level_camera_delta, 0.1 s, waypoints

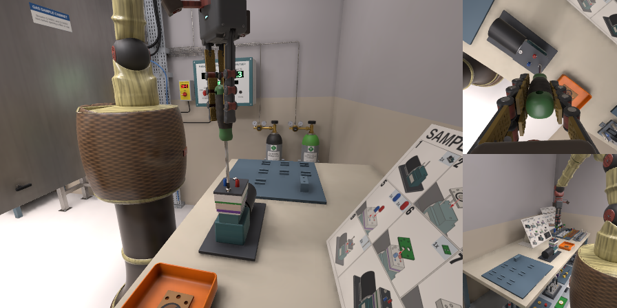R -13 40 427, 0 100 0, 42 0 -91, 30. Camera 336, -1 28 96, 100 3 0

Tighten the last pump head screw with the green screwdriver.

R499503502501535500470
